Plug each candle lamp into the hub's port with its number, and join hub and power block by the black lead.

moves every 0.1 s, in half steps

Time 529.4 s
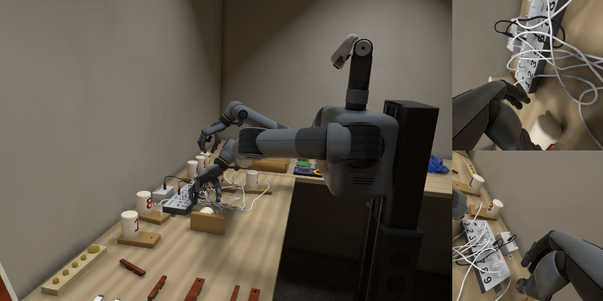C515 R487604622488599505405490471019t517529623i525565625m506565624r487540567e596594634 L486635556498577436595481474083t517503624i528404625m506404625r487460566e525563494

L498518484e495500489
L497536466e490506474
L496544456e488512466
L497544458e490514472
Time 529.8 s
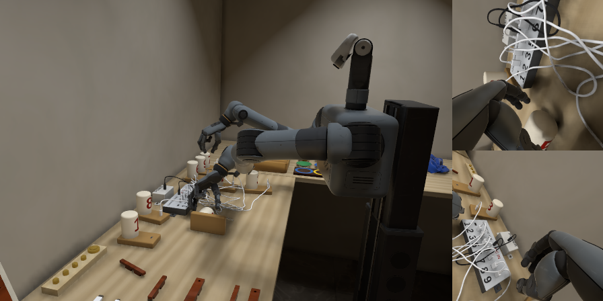C515 R487604622488599505405490471019t517529623i525565625m506565624r487540567e596594634 L486641550498577436595481474083t517503624i528404625m506404625r487460566e524565490

L496536464
L499528476502498500500
R500498502 L499514486
hold
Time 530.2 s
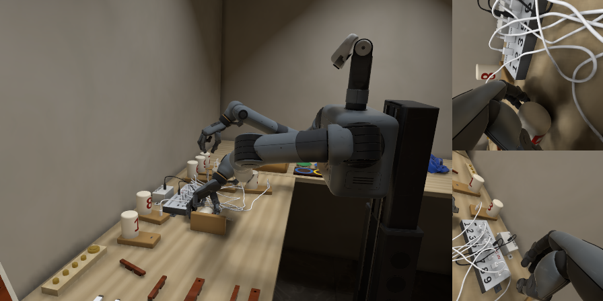C515 R487604622488599505405490471019t517529623i525565625m506565624r487540567e596594634 L485646545498578437595482474083t517503624i528404625m506404625r487460566e522566486

L499506496t500495500i500505500m500505500
hold
Lt500495500i499505500m500505500
Lt500495500i499506500m500505500
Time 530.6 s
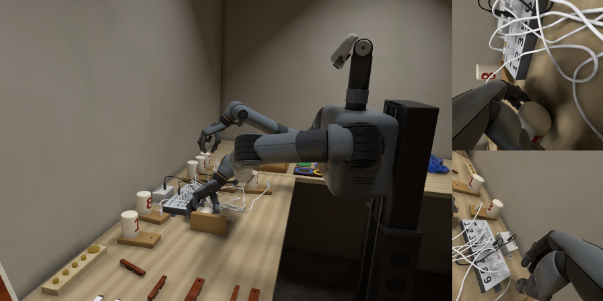C515 R487604623488599505405490471019t517529623i525565625m506565624r487540567e596594634 L485646545497578437595482474074t517498624i528406624m506408625r487460566e522566486

Lt500495500i499506500m500505500
Lt500495500i499507500m500505500
Lt500495500i499507500m500505500
Lt500496500i499507500m500505500
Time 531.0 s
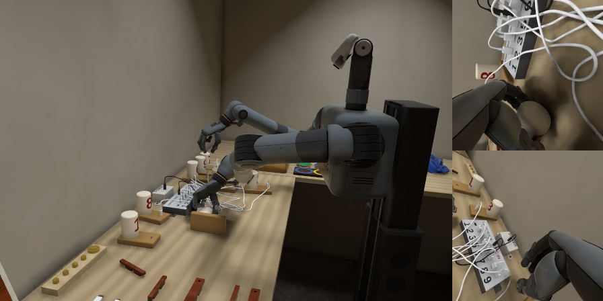C515 R487604622488599505405490471019t517529623i525565625m506565624r487540567e596594634 L485647544498578437595482475062t517493624i527413624m506415625r487460566e522567486

Lt500501500i499506500m500505500
Lt500501500i499506500m500505500
Li499505500m500505500
Li499505500m500505500
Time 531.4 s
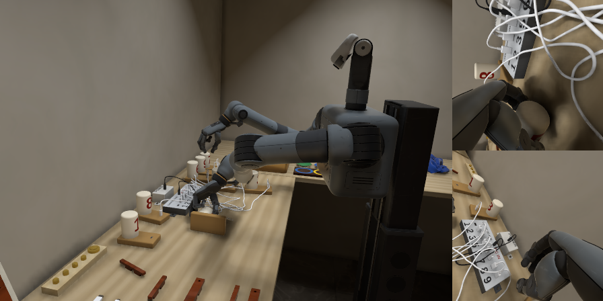C515 R487604622488599505405490471019t517529623i525565625m506565624r487540567e596594634 L485647544498577437595481475056t517493624i527421624m506421625r487460566e523567486

Li500505500m500505500
Li500504500m500505500
Li500504500m500499500
Li500504500
Lt500498500i500499500m500502499
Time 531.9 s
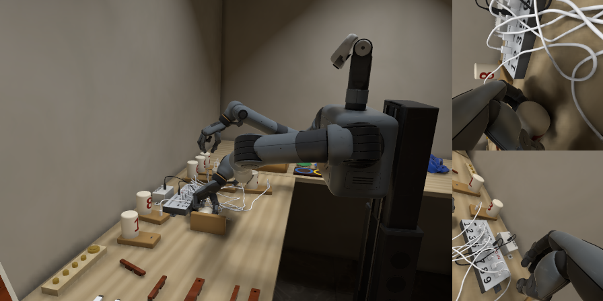C515 R486604623488599505405490471019t517529623i525565625m506565624r487540567e596594634 L485647544499577437595481475052t517493624i526425624m506423625r487460566e523567486

Lt500490500i500503500m500506499r500500499
Lt501482499i499507499m500510498r500500497
Lt501477498i499510498m500512497
Lt501479498r500500497
Lt501477497i499511498m500513497r500500497
Lr500500497
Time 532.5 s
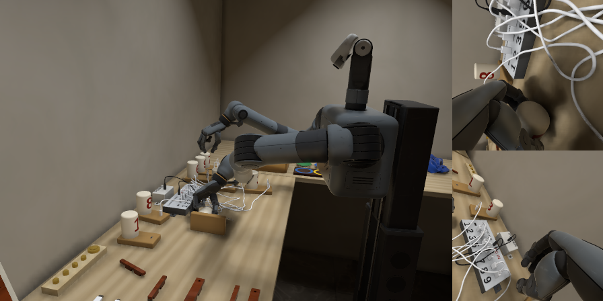C515 R487604622488599505405490471019t517529623i525565625m506565624r487540567e596594634 L485647544498577437595481475048t517490624i526427624m506424625r487460563e523567486

Lr500500497
hold
Lr500499497
hold
L500498498
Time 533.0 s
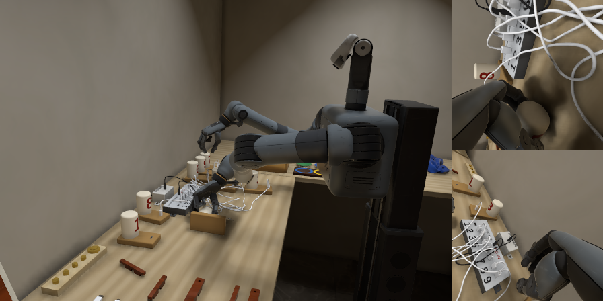C515 R487604623488599505405490471019t517529623i525565625m506565624r487540567e596594634 L485647544498577437595481475048t517490624i526427624m506424625r487459558e523567486

Lr500499499
L500498498
hold
L500498498
hold
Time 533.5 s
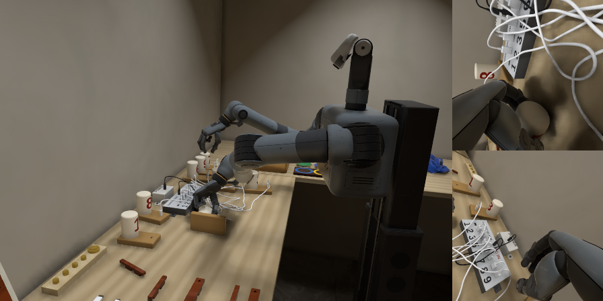C515 R487604623488599505405490471019t517529623i525565625m506565624r487540567e596594634 L485647544498577437595481475048t517490624i526427624m506424625r487458557e522567485

L500494498498500498500
L499488496
L498480492508500498500
L497472486516500497500
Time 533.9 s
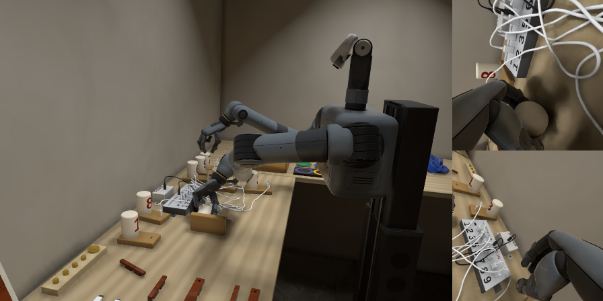C515 R486604623488599505405490471019t517529623i525565625m506565624r487540567e596594634 L485645543499578438595481474048t517490624i526427624m506424625r487458557e521565483

L496472482521500493500
L496474480525500490500
L493476479528500490500
L493478477531500491500
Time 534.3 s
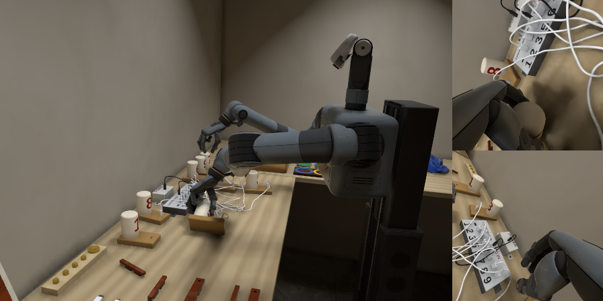C515 R486604622488599505405490471019t517529623i525565625m506565624r487540567e596594634 L484640540504588454593480470047t517490624i526428624m506424625r487458557e518562469

L494478475533500491500e496486419
L494478473534500488500
L493478471536498488500
L491480469536498488500
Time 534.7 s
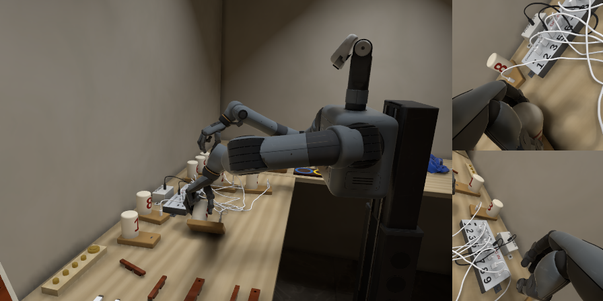C515 R486604622488599505405490471019t517529623i525565625m506565624r487540567e596594634 L482636535511597478592482465047t517489624i526428624m506424625r487458557e518561450

L491480469536500488500i499508498m500514495r500499499
L491482469539500489500
L491484467541500489500
L491488467540500487500e533502429
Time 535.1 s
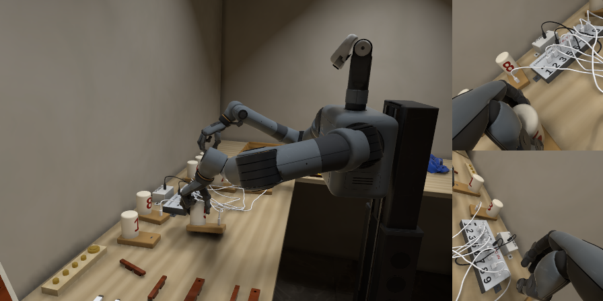C515 R486604623488599505405490471019t517529623i525565625m506565624r487540567e596594634 L480633529519598507591486460046t517489624i526429624m506424625r486457556e524563431

L491490467540500487500
L493492469540500487500
L493496469538500487500
L492498471538500487500
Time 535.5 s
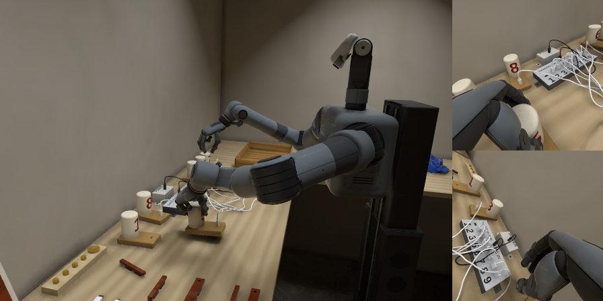C515 R486604622488599505405490471019t517529623i525565625m506565624r487540567e596594634 L479632523527590535589490456046t516489624i526430624m506424625r486457556e532564419

L492500471536500488500
L492502471536500488500
L492504473534500488500
L492506475531498491500t504479497i500506499
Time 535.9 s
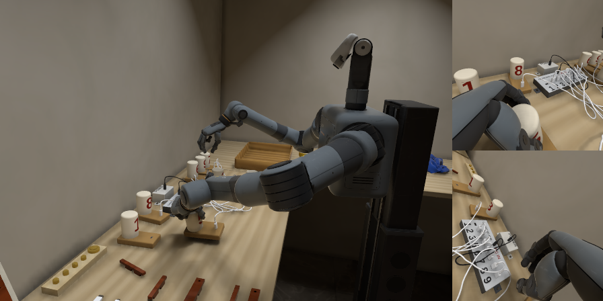C515 R486604622488599505405490471019t517529623i525565625m506565624r487540567e596594634 L477632518534576555588494454046t515489624i526430624m506424625r486457556e536565413

L493506479527500492500
L496506480526500490500
L498508484525500490500
L497510484519500494500
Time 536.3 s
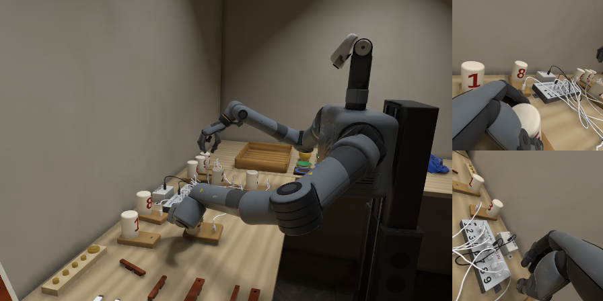C515 R487604622488599505405490471019t517529623i525565625m506565624r487540567e596594634 L476633514538559571589499454045t517489623i526430624m506424624r486457556e542577411

L498510490511502495500
hold
L498508498500500498500
Lt499479497
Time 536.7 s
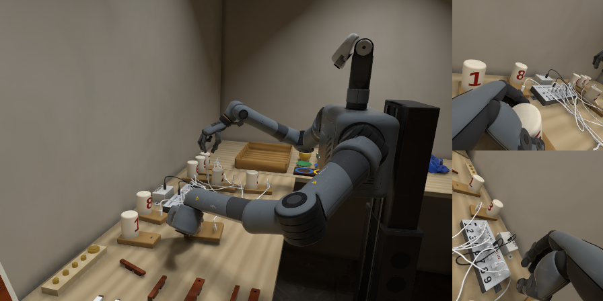C515 R487604622488599505405490471019t517529623i525565625m506565624r487540567e596594634 L476633513539554574588501453045t519489624i526430624m506425624r486457556e544582412

hold
hold
hold
hold
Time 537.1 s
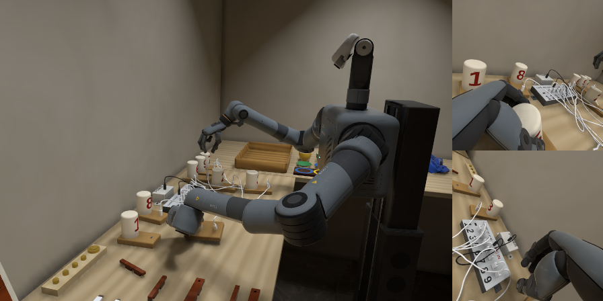C515 R487604622488599505405490471019t517529623i525565625m506565624r487540567e596594634 L476633513539554574588501453045t519489624i526430624m506425624r486457556e544582412

Lt497478497m500513497
hold
hold
L500502500491500504500
